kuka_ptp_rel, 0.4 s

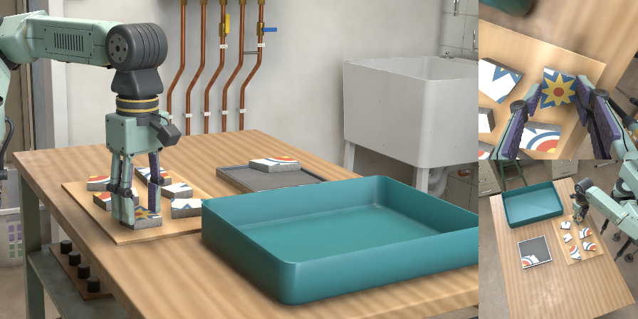R joints -76 110 61 141 55 91 2, 484 -17 38, 0 0 -100, -96 -30 0, 48. Torso joints 546. Base. Camera 89 -1000 409, 48 83 -27, 87 -50 3

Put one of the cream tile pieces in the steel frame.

PTP_REL {A1 0.01, A2 1.02, A3 -3.20, A4 -2.44, A5 -2.97, A6 2.27, A7 0.70}
GRIP(38.8)
